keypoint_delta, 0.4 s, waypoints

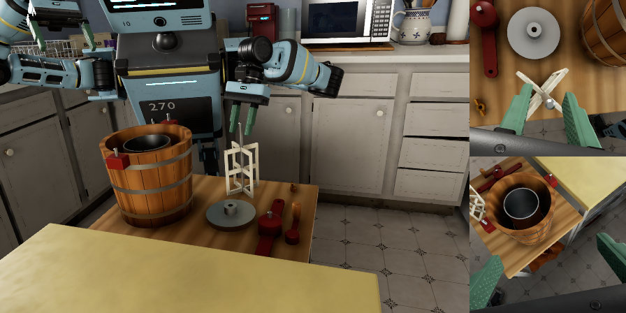R -423 63 892, 38 77 -51, -71 -11 -70, 110. L 1 293 846, -22 92 -33, -84 -1 54, 36. Base. Camera 477, -2 40 92, 100 5 0

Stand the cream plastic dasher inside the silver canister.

R500500500 L499508499500500499500500499 B500500500
